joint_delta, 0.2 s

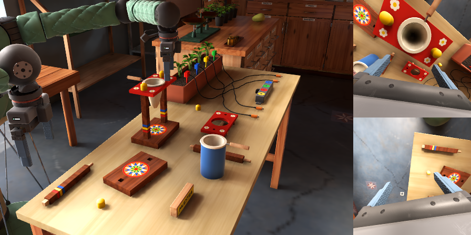R joints 126 85 -113 123 -81 99 -142, 559 -506 261, 0 0 -100, 0 100 0, 110. L joints 97 28 -86 92 96 -97 64, 815 28 269, 0 0 -100, 0 100 0, 110. Torso joints 606. Base. Camera 965 -1170 697, -9 88 -46, 100 10 -1

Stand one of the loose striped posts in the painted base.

R499499500499500500500500 L499499500498500500499500 B522500500
